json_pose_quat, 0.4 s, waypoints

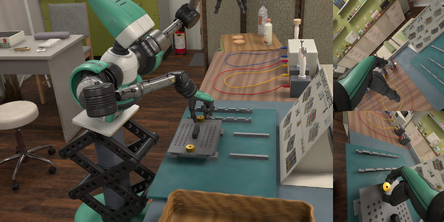R 444 -54 71, 1 -2 -100, 56 83 -1, 36, tips 15 21 124, 24 72 125, 6 72 125, -10 40 63, -22 39 58. L 480 280 410, 0 0 -100, -100 0 0, 96, tips 15 12 123, 21 -106 124, 4 -106 125, -13 -107 122, -28 -104 102. Base. Camera 893 -1366 765, -37 82 -43, 92 38 -8
{"right": {"position": [0.444, -0.054, 0.071], "rotation": [0.007, 0.292, 0.956, -0.007], "gripper": 0.036, "thumb": [0.015, 0.021, 0.124], "index": [0.024, 0.072, 0.125], "middle": [0.006, 0.072, 0.125], "ring": [-0.010, 0.040, 0.063], "little": [-0.022, 0.039, 0.058]}, "left": {"position": [0.480, 0.280, 0.410], "rotation": [0.000, 0.708, -0.707, 0.000], "gripper": 0.096, "thumb": [0.015, 0.012, 0.123], "index": [0.021, -0.106, 0.124], "middle": [0.004, -0.106, 0.125], "ring": [-0.013, -0.107, 0.122], "little": [-0.028, -0.104, 0.102]}, "base": [0.000, 0.000, 0.000]}

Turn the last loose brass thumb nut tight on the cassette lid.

{"right": {"position": [0.444, -0.051, 0.072], "rotation": [0.003, -0.109, 0.994, 0.001], "gripper": 0.037, "ring": [-0.010, 0.040, 0.066], "little": [-0.022, 0.039, 0.059]}, "left": {"position": [0.480, 0.280, 0.409]}, "base": [0.000, 0.000, -0.001]}
